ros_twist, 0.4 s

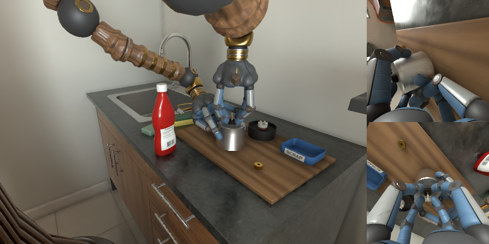R 636 -249 110, 0 0 -100, 9 100 0, 33, tips 0 -27 177, 26 0 177, 0 26 177, -25 0 177. L 640 -216 21, -7 -78 -62, -67 50 -56, 13, tips 0 -37 114, 71 2 179, -2 -70 179, 22 0 130. Base. Camera 140 -651 365, 55 73 -40, 80 -61 -2

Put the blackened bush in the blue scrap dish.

right_twist: {linear: {x: 0.000, y: 0.000, z: -0.007}, angular: {x: 0.00, y: 0.00, z: 0.00}}
right_gripper: {position: 0.040}
right_thumb: {thumb_x: 0.000, thumb_y: -0.021, thumb_z: 0.008}
right_index: {index_x: 0.029, index_y: 0.000, index_z: 0.015}
right_middle: {middle_x: 0.000, middle_y: 0.031, middle_z: 0.015}
right_ring: {ring_x: -0.033, ring_y: 0.000, ring_z: 0.015}
left_twist: {linear: {x: 0.000, y: 0.000, z: 0.000}, angular: {x: 0.00, y: 0.00, z: 0.00}}
left_gripper: {position: 0.001}
left_thumb: {thumb_x: 0.000, thumb_y: 0.000, thumb_z: 0.000}
left_index: {index_x: 0.000, index_y: 0.000, index_z: 0.000}
left_middle: {middle_x: 0.000, middle_y: 0.000, middle_z: 0.000}
left_ring: {ring_x: 0.000, ring_y: 0.000, ring_z: 0.000}
cmd_vel: {linear: {x: 0.000, y: 0.000}, angular: {z: 0.000}}
